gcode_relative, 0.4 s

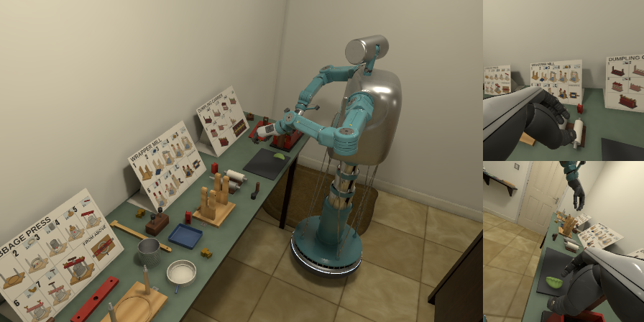R 341 -39 141, -14 24 -96, 49 86 14, 29, tips 15 16 124, 15 78 126, 7 43 74. L 449 344 277, 24 -43 -87, -87 -50 0, 22, tips 15 -28 124, 21 -65 125, 4 -65 125. Base. Camera 120 1822 1175, 23 -79 -56, -95 -32 7

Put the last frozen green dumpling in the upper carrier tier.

T1 G91 G1 X0.0 Y0.0 Z0.0 A0.0 B0.0 C0.0 S29.8
T2 G91 G1 X0.0 Y0.0 Z0.0 A0.0 B0.0 C0.0 S21.9
M100 (base) -27.8 -77.4 -6.4
